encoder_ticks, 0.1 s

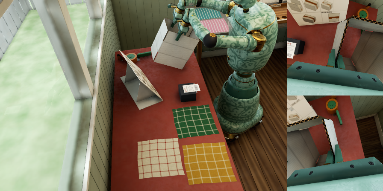R joints 100 39 -67 101 114 -122 97, 575 -196 317, 45 1 -89, 3 -100 0, 3. L joints 112 10 -83 86 114 -115 115, 560 -3 312, 44 0 -90, 3 -100 1, 3. Torso joints 294. Base. Camera 744 1640 1353, 6 -72 -70, -99 3 -11
3185,2497,1287,3196,3348,655,3147,3,3317,2163,1105,3030,3347,740,3352,3,294,0,0,2048

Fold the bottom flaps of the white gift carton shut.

3199,2478,1277,3140,3397,637,3122,1,3320,2150,1104,2989,3390,730,3344,0,294,0,0,2048
